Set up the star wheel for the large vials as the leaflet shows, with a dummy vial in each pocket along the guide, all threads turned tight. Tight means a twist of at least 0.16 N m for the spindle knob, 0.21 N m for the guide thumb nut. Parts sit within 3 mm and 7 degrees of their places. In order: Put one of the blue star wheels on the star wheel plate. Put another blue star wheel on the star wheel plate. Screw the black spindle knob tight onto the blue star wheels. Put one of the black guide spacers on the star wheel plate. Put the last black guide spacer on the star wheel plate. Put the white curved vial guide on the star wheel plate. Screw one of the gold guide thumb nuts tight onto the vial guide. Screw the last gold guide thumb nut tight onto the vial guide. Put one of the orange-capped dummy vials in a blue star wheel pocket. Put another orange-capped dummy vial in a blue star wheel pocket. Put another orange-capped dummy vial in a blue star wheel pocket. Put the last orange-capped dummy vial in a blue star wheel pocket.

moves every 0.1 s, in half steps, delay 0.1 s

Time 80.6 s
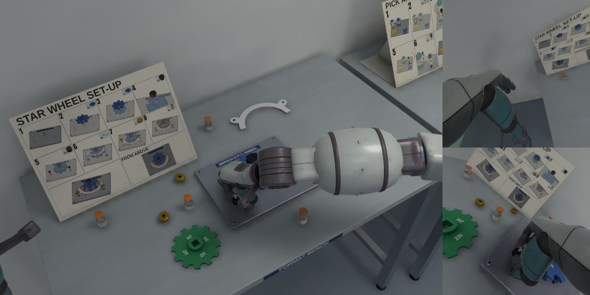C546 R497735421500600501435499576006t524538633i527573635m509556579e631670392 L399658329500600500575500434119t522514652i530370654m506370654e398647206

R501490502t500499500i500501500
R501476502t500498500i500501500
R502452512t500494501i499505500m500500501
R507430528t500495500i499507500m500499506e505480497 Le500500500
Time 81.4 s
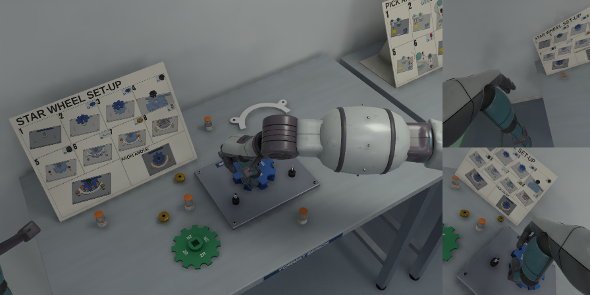C546 R500718433500600502437498577015t525532634i526582635m509554588e632666391 L400658329500600500575500434119t522514652i530370654m506370654e398647206

R525474598500510500500t500501500e488488502
R525478598500510500500
R523482599500510500500
R521492600502508499500
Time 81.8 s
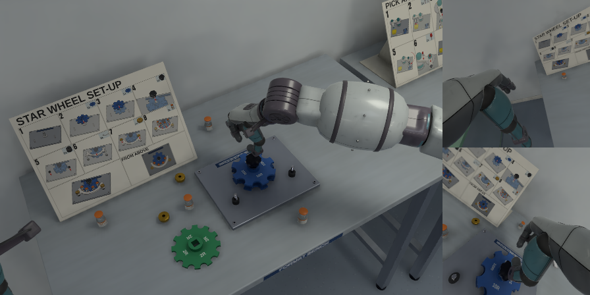C546 R505711454500600500443500582015t524533633i526583635m509554592e629664392 L399658329500600500575500434119t522514652i530370654m506370654e398647206

R522500602502508499500
R524508601502510499500e471496509
R524514601503510501500e467496511
R523520599503508501500e461500512
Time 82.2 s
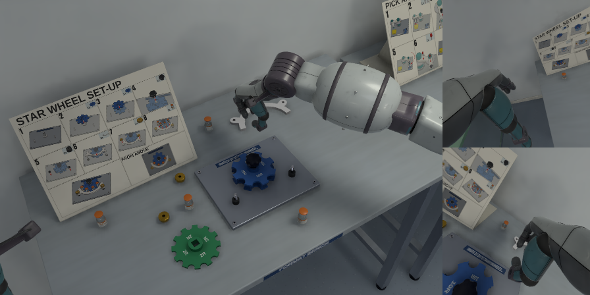C546 R510711476501600499448501586014t525534633i526583635m509554592e623664395 L399658329500600500575500434119t522514652i530370654m506370654e398647206

R522528598502508499500e457506513
R522532598503508501500e451504515
R522534593503508501500
R521534587504510500500
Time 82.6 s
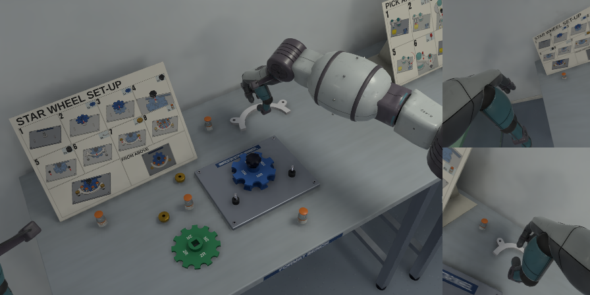C546 R515716498500600498453502588014t525534633i526583635m509554592e612664398 L399658329500600500575500434119t522514652i530370654m506370654e398647206

R516532574504508500500
R511532558
R509530541502502499500
R505526522
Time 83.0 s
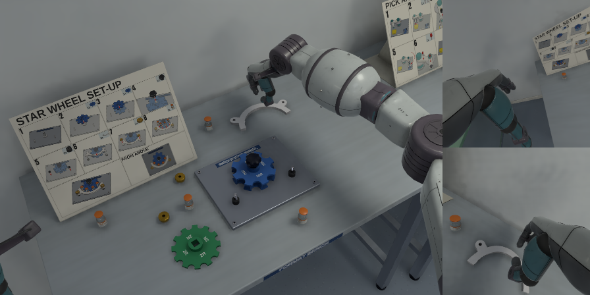C546 R519723514500600499458501591014t525534633i526583635m509554592e600667400 L399658329499600500575500434119t522514652i530370654m506370654e398647206

R501518511
hold
hold
hold
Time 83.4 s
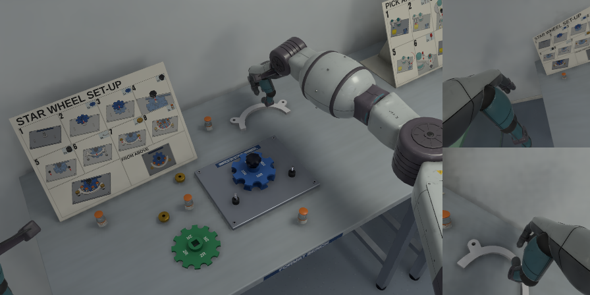C546 R520727517500600499458501591014t525534633i526583635m509554592e597669401 L399658329500600500575500434119t522514652i530370654m506370654e398647206

hold
hold
R494510501
R486520503
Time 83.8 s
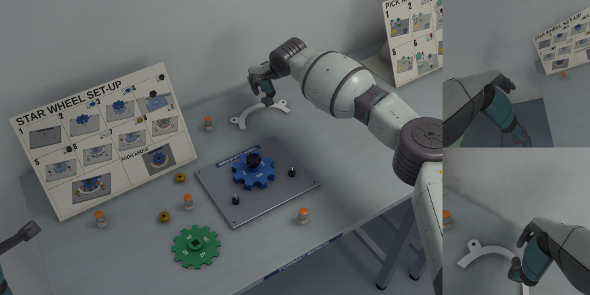C546 R519727517500600499458501591014t525534633i526583635m509554592e597669401 L399658329500600500575500434119t522514652i530370654m506370654e398647206

R481528503
R481530503
R489530504
R495528503
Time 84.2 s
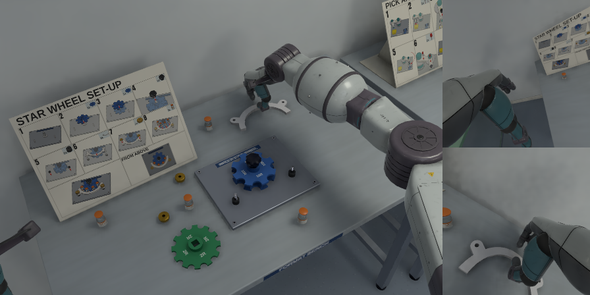C546 R516733518500600499458501591014t525534633i526583635m509554592e593672401 L399658329500600500575500434119t522514652i530370654m506370654e398647206

R498522501e497504499
R500516500t500501500i500499500
R500508500t499504500i500495500
R500506500
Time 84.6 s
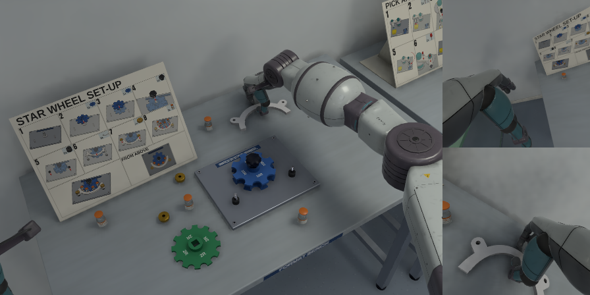C546 R516737518500600499458501591014t525534633i526582635m509554592e592673401 L400658329500600500575500434119t522514652i530370654m506370654e398647206

Rt500504500i501495500
R500502500t501500500i500496500
Rt500497500i500496501
Rt500496500i500496501
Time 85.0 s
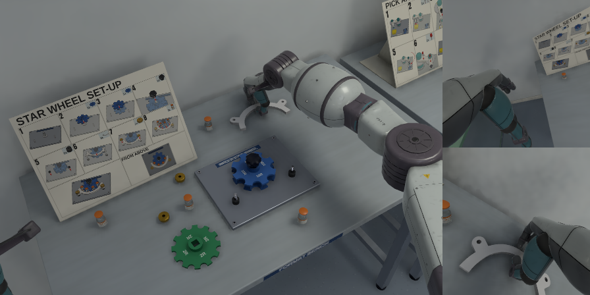C546 R515738518500600499458501591007t524537633i526576635m509554592e592673401 L399658329500600500575500434119t522514652i530370654m506370654e398647206

Ri501496501
R500504500i501495500
Ri501495500
Ri499500500
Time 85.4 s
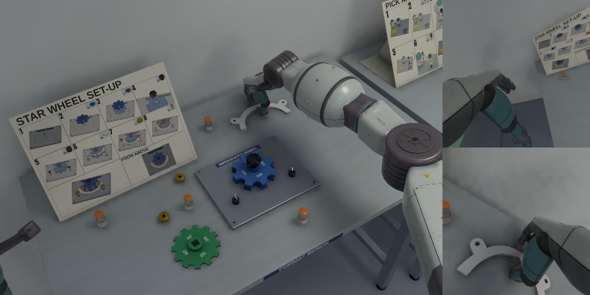C546 R515738518500600499458501591008t524534633i527571635m509554592e592674401 L399658329500600500575500434119t522514652i530370654m506370654e398647206

Rt500504499i500498499m500500499
R500504500502498499500t501508497i501496497m500500496
R500502500t501510496i502493496
R500502500500500500500m500500496
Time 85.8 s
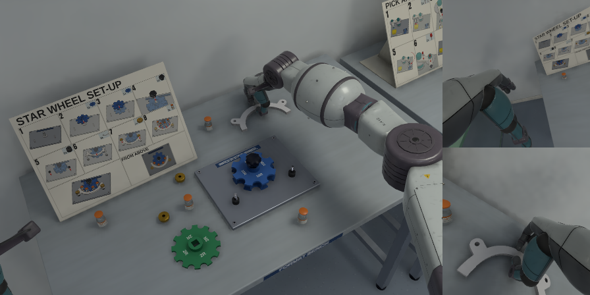C546 R515738518500600500458500591005t525537633i527570635m509554590e592674401 L399658329500600500575500434119t522514652i530370654m506370654e398647206

R502500499t500508497i501491496m500500496
R508488493m500500496
R517478486500502500500m500500496
R533476477500514500500
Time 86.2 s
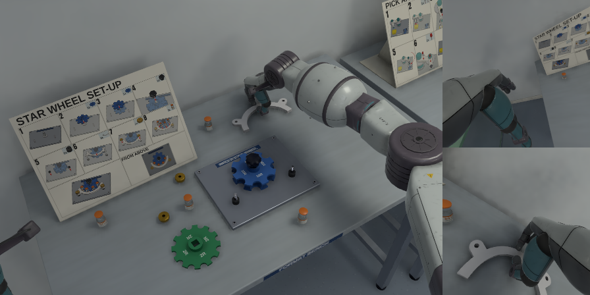C546 R516736517500600500458500591005t524537633i527570635m509554585e594673401 L399658329500600500575500434119t522514652i530370654m506370654e398647206

R544480469500530500500t501508497i502490496m500500496
R549488464498542501500e563478490
R549494461498550501500e557476487
R557500455499554498500m500501498
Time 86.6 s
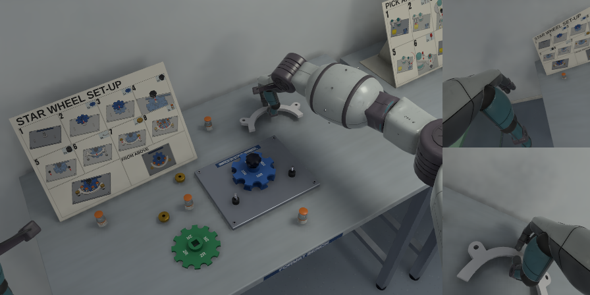C546 R526733510500600500482500598004t524537633i528570636m509554581e607669399 L400658329500600500575500434119t522514652i530370654m506370654e398647206

R566498450499554498500
R571500447497554499500
R571498447497554499500
R570500445496554497500
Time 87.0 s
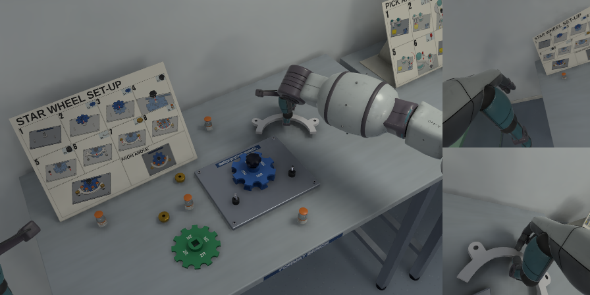C546 R540733499499600501522500598005t524537633i528570636m509555579e621668396 L400658329500600500575500434119t522514652i530370654m506370654e398647206

R568500446496556497500e533496489
R568500446496556497500e526496490
R566500450496554497500e523500492
R551502460496548497500e508498498
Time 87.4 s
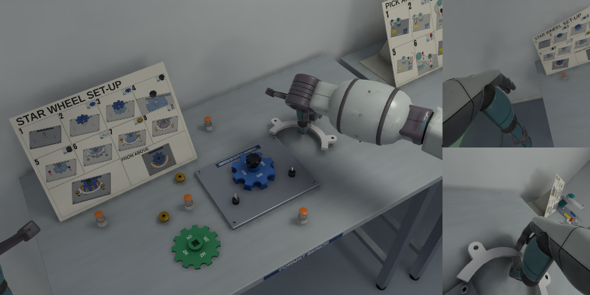C546 R556733488499600501560500580005t524537633i528570636m509555579e630668392 L399658329500600500575500434119t522514652i530370654m506370654e398647206

R534502474496542497500
R519502485496532497500
R514504488496522497500
R514504488
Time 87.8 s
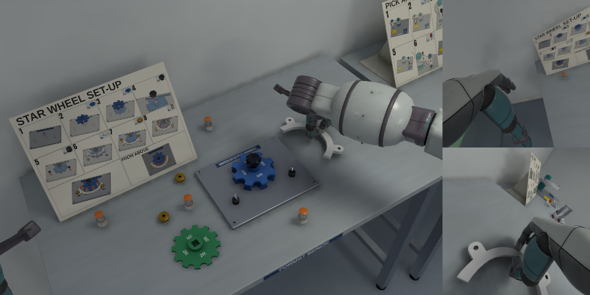C546 R563733482499600500580501560005t524537633i528570636m509555579e631668392 L399658329500600500575500434119t522514652i530370654m506370654e398647206

R517506486499504498500
R520510487
R517514489
R510516492
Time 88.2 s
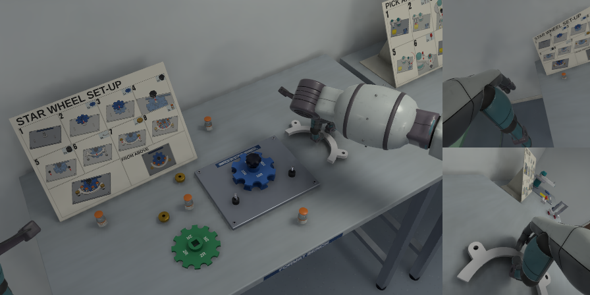C546 R567735479500600500582500558005t524537633i528570636m509555579e634669391 L400658329500600500575500434119t522514652i530370654m506370654e398647206

R504516495
R501510497
hold
hold
hold
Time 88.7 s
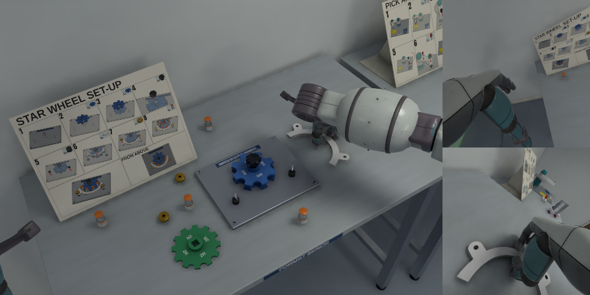C546 R568737478500600500582500558005t524537633i528570636m509555579e635670390 L399658329500600500575500434119t522514652i530370654m506370654e398647206

Rt501504499i501495498
R500502500t500501500i500499500
R500500500t500499500i500501500
R501500502
R501498502t500499499i500501499
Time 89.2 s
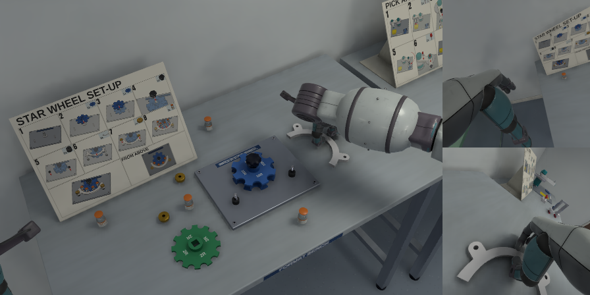C546 R568737478500600500582500558007t524536634i528571636m509555579e635670390 L399658329500600500575500434119t522514652i530370654m506370654e398647206

R500496500t500499500i500501500
R500482500t500495500i499505500m500500501
R500470500500498500500t500492500i498513499m500499506
R500468500500484500500t500496499i498510499m500498509
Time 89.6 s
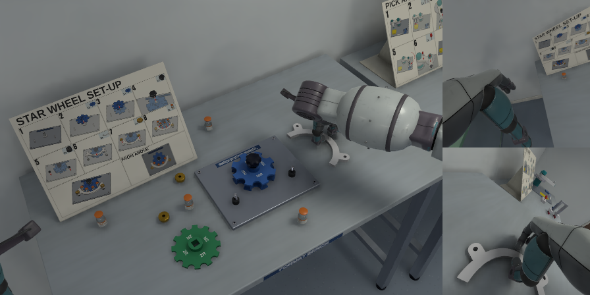C546 R568735479500600500582500558012t524533634i527574636m509555580e635670390 L399658329500600500575500434119t522514652i530370654m506370654e398647206

R498474501500470500500t501500500m500499509
R499482503500456500500t501503500m500500507
R501492502500448500500t500503500
R501496502501444502500t500503500m500501503
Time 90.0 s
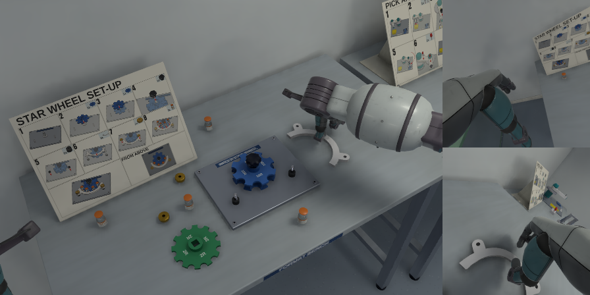C546 R567730479501600499564500577017t524531633i526583635m509554591e640670388 L399658329500600500575500434119t522514652i530370654m506370654e398647206

R499496503499444503500
R499496503499444503500
R499496503501444502500
R499496503502444503500
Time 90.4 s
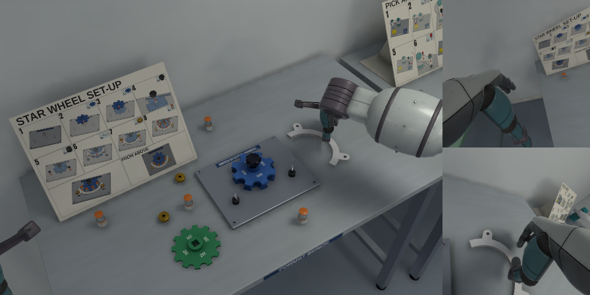C546 R567729479501600499527501596015t524533633i526583635m509555593e650673382 L399658329500600500575500434119t522514652i530370654m506370654e398647206

R499496503500444504500
R501496502499444503500
R499496503499444503500
R499498503499444503500
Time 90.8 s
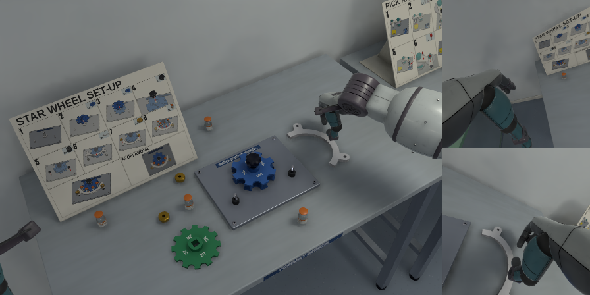C546 R567728480501600499484501599015t524533633i526583635m509555593e657675377 L400658329500600500575500434119t522514652i530370654m506370654e398647206

R499496503499442503500
R499494503500442504500
R500496504500444504500
R500496504499444503500
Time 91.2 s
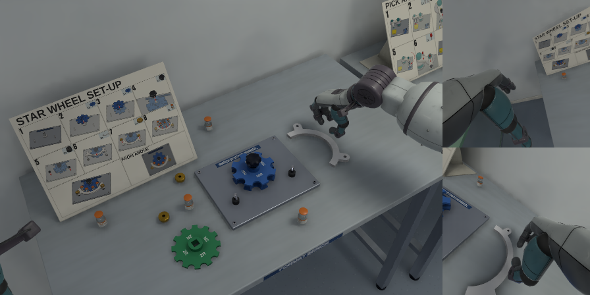C546 R566727480500600500444500583015t524533633i526583635m509555593e660675375 L399658329500600500575500434119t522514652i530370654m506370654e398647206

R497496504499444503500
R497496504499444503500
R499496503498444501500
R499496503498444501500e463484525 Le502500499
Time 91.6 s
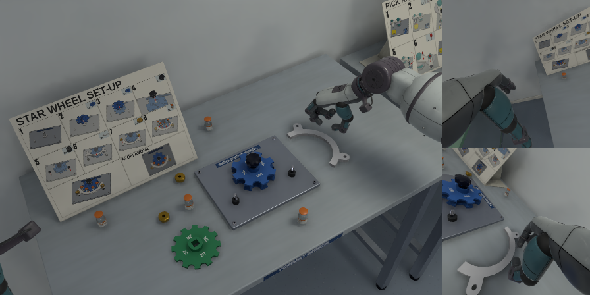C546 R566726481500600500415500553015t524533633i526583635m509555593e657674377 L399658329500600500575500434119t522514652i530370654m506370654e398647206

R497494504498444501500
R497492502500444500500
R498498501500444500500
R497496504498444501500e435482536 Le501500502
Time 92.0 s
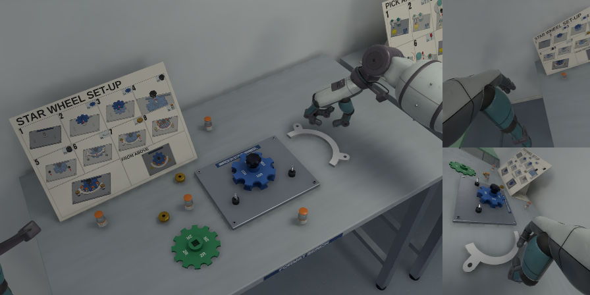C546 R566725481500600501401500513015t524533633i526583635m509555593e648672383 L399658329500600500575500434119t522514652i530370654m506370654e398647206

R497496504497444499500
R497494504499444498500
R498498501499446498500
R498502501498450497500
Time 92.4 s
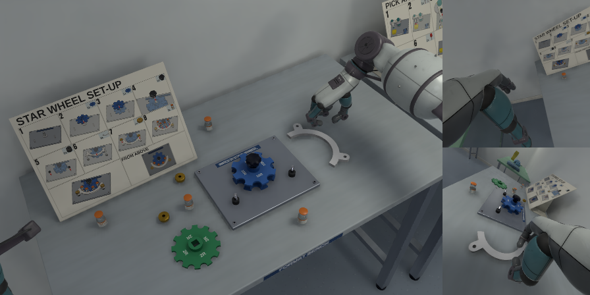C546 R566724482499600501404499471015t524533633i526583635m509555593e634669390 L399658329500600500575500434119t522514652i530370654m506370654e398647206

R498506501498458497500
R498516501498476497500
R498520501498492497500
R500514500499498498500
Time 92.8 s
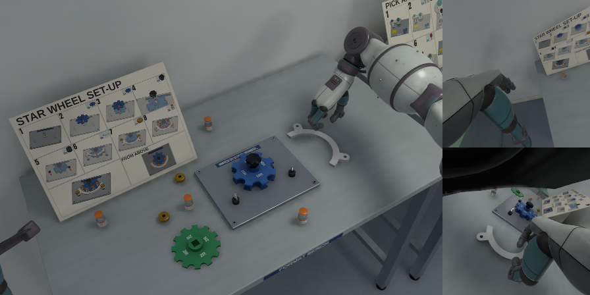C546 R566726482499600500414499448015t524533633i526583635m509555593e621669396 L399658329500600500575500434119t522514652i530370654m506370654e398647206

hold
hold
hold
hold
R500516491500492500500e502496499
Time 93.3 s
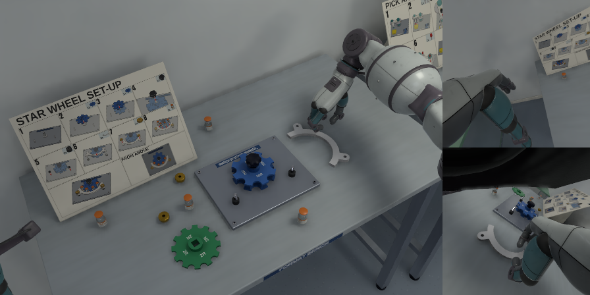C546 R565727482500600500415500448015t524533633i526583635m509555593e620670396 L399658329500600500575500434119t522514652i530370654m506370654e398647206

R499532482500484500500
R499538482500486500500
R499536489500490500500
R500530496
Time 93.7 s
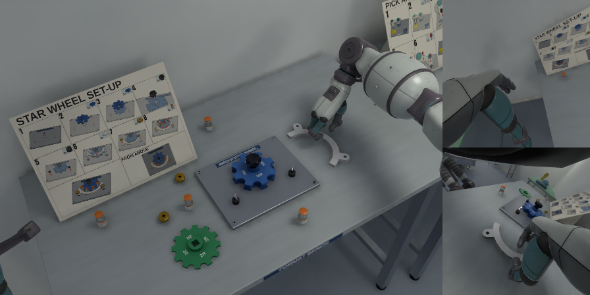C546 R565733479500600500420500440015t524533633i526583635m509555593e621670396 L399658329500600500575500434119t522514652i530370654m506370654e398647206

R499524498i500499500
R500514500t500504500i501495500
R500506500
R500504500t500504500i501496501
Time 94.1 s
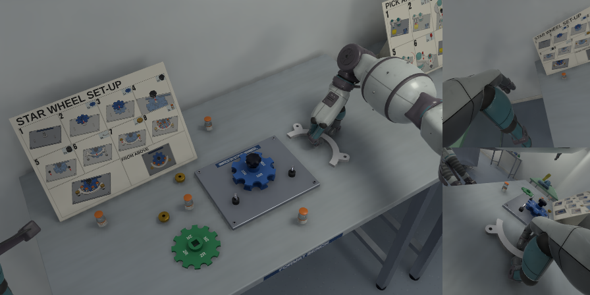C546 R565738479500600500421500439012t524535633i526580635m509555593e620672396 L399658329500600500575500434119t522514652i530370654m506370654e398647206

Ri500496501
Rt500502500i500496501
Rt500502500i500495501
Rt500503500i501495500
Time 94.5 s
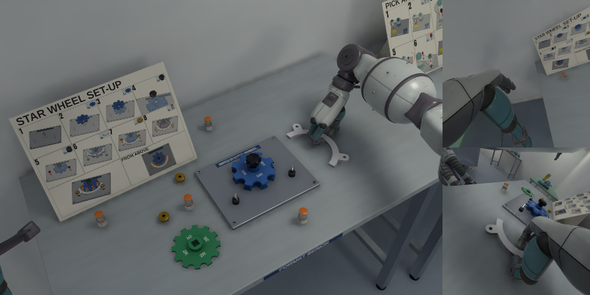C546 R565738479500600500420500439006t524538633i527575635m509555593e620672396 L399658329500600500575500434119t522514652i530370654m506370654e398647206

Rt500501499i500498499m500500499
R503506501t501505497i501496497m500500496
Rt501508496i501493496
Rm500500496
Rt500509497i501492497m500500496
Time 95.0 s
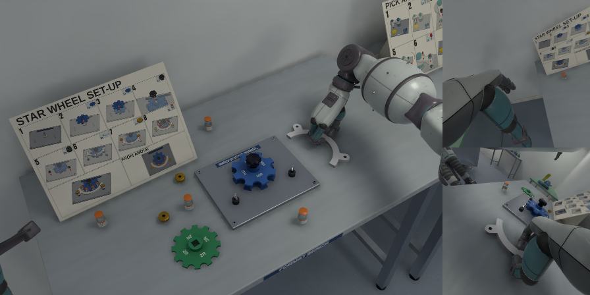C546 R565738479500600500420500439004t525539633i527574634m509555589e620673396 L399658329500600500575500434119t522514652i530370654m506370654e398647206

Rm500500496
Rm500500496
R500500500t501508497m500500496
R498486497
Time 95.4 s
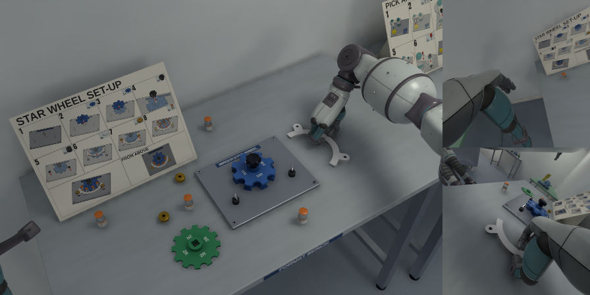C546 R565738479500600500420499439004t524540633i527574635m509555585e620673396 L399658329500600500575500434119t522514652i530370654m506370654e398647206

R497468490m500500496
R487454473500510500500
R479450454500522500500
R478456448500536500500m500501498
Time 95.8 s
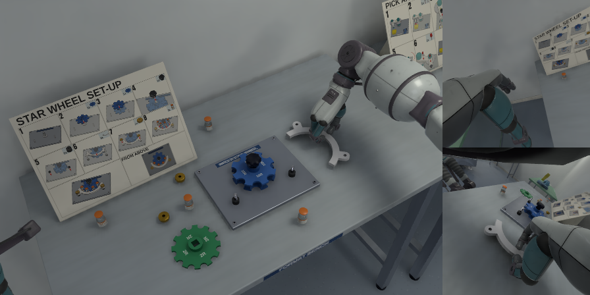C546 R564732476500600500419500442004t524540633i527574635m509555580e625671394 L399658329500600500575500434119t522514652i530370654m506370654e398647206

R477468446498548501500
R472474438499554503500
R467476427499556503500
R463476425499556503500
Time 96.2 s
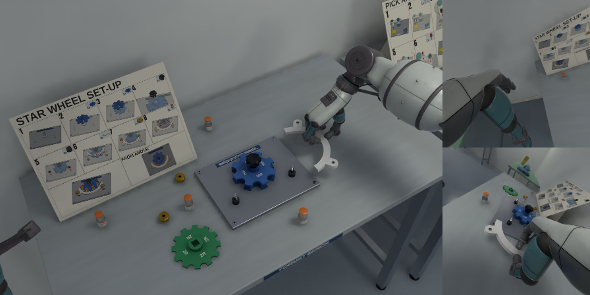C546 R558724464501600500404501471004t524540633i527574635m509556578e646671385 L400658329500600500575500434119t522514652i530370654m506370654e398647206

R459476429499554503500
R456482433499554503500
R453486439499556503500
R451490445500556504500e526514477
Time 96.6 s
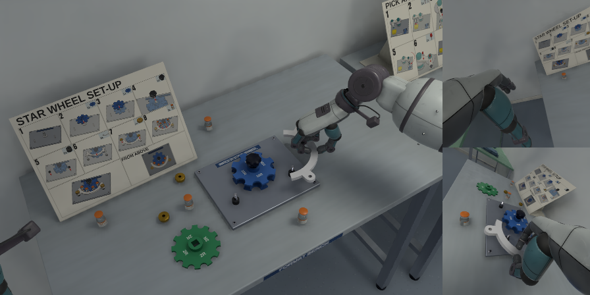C546 R550720449501600500401501512004t524540633i527574635m509556578e660674375 L400658329500600500575500434119t522514652i530370654m506370654e398647206

R447492449503554505500e516514487 Le499494498
R445496455503554505500
R437498457503558505500
R438506461505556504500
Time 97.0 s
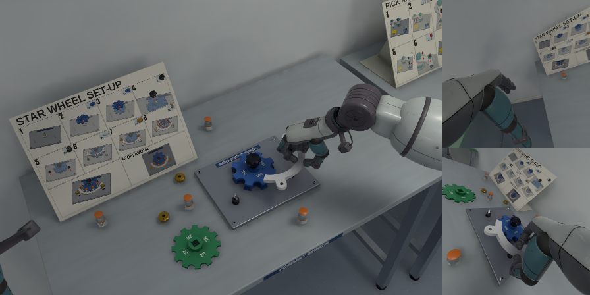C546 R539718438499600500414499551004t524540633i527574635m509556578e663676373 L400657329500600500575500434119t522514652i530370654m506370654e398646205

R442506470505554504500
R452506476505554504500
R463504482505550502500
R467506482503534501500
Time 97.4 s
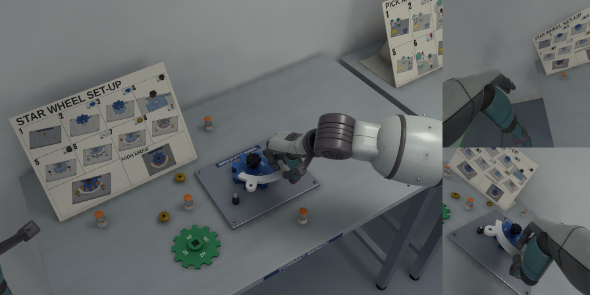C546 R526719431496600504443495582004t524540633i527574635m509556578e656674378 L399658329500600500575500434119t522514652i530370654m506370654e398646205

R468510483502518499500
R475512489502508499500
R484514493
R494512497
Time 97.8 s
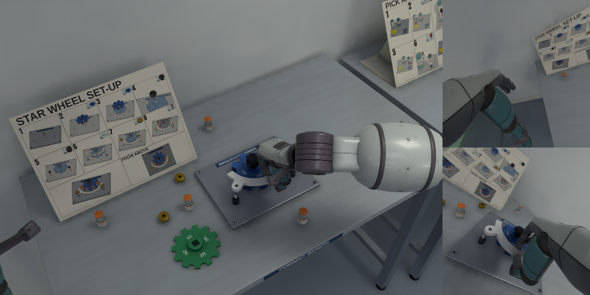C546 R520721428497600506458493590004t524540633i527574635m509556578e649672383 L399658329500600500575500434119t522514652i530370654m506370654e398646205

R499508498
hold
R500500500
hold
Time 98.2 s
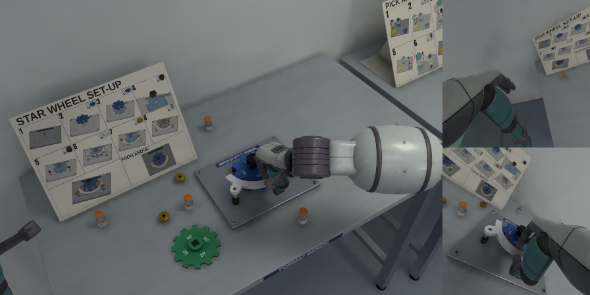C546 R519723427497600506458493590004t524540633i527574635m509556578e648672383 L399658329500600500575500434119t522514652i530370654m506370654e398646205

hold
Ri502491495
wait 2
R502502499503500501500
R503504496504502503500
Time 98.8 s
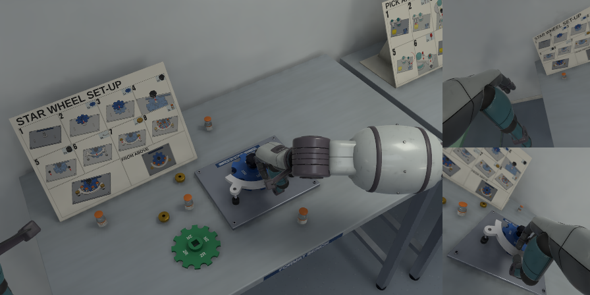C546 R519723427497600506458493590004t524540633i527574635m509556578e648672383 L399658329500600500575500434119t522514652i530370654m506370654e398646205

R503506494506502503500
R502508495506502503500
R501510497
R500512500501500502500
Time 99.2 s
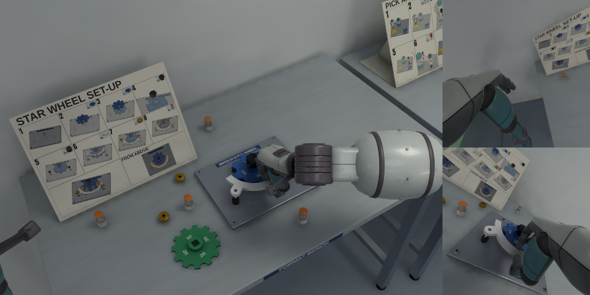C546 R519724426495599510459489591004t524540633i527573635m509556578e649672382 L400658329500600500575500434119t522514652i530370654m506370654e398646205

R500512500501500502500
R502510499
R502508499503500501500
R500508500504500503500
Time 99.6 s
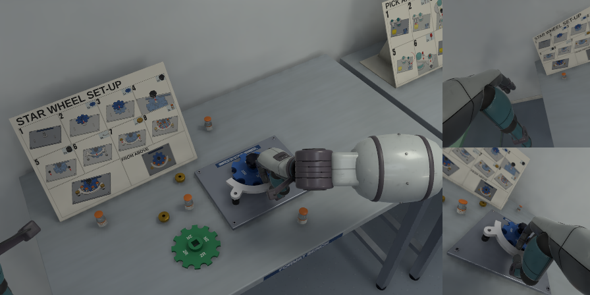C546 R519726426494599511459488591004t524540633i527573635m509556578e650673382 L399658329500600500575500434119t522514652i530370654m506370654e398646205

R499510498504500503500
R499510498504500503500
R500508500
hold
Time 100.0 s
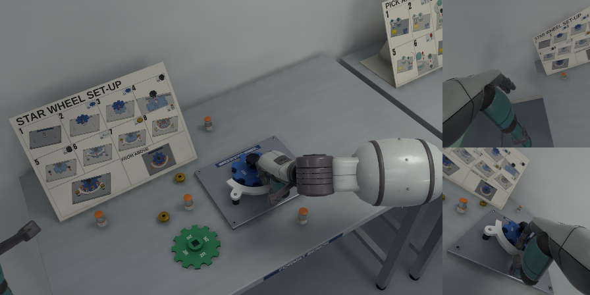C546 R519728426492599514460485590004t524540633i527573635m509556578e650674382 L399658329500600500575500434119t522514652i530370654m506370654e398646205

hold
Rt501505498i501493497
R500498500t500502499i500498499
Rt500499500i500501500
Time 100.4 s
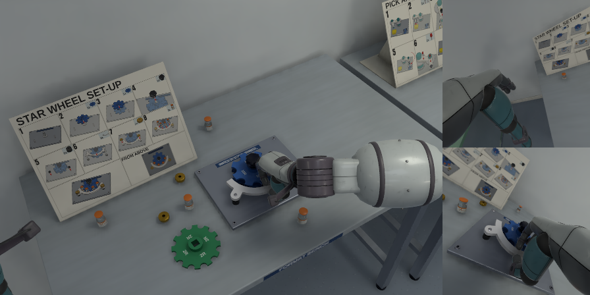C546 R519729426492599514460484590004t525540633i527573635m509556578e651674382 L399658329500600500575500434119t522514652i530370654m506370654e398646205

R500498500
R501496502t500499500i500501500
R501494502t500499500i500501500
R500488500t500497500i500503500
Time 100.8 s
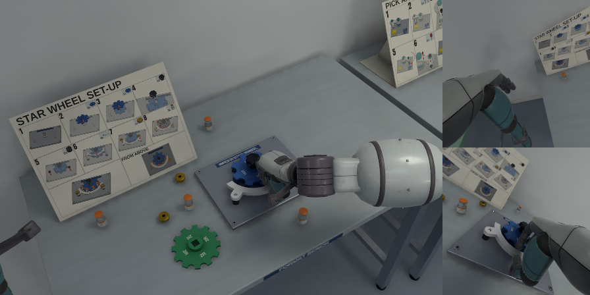C546 R519728426492599514460484590006t524539633i527575635m509556578e651674382 L399658329500600500575500434119t522514652i530370654m506370654e398646205

R499476498t500494501i499507500m500499504
R500452500t500496500i499507500m500498508
R500432500m500498509
R502432499m500499509
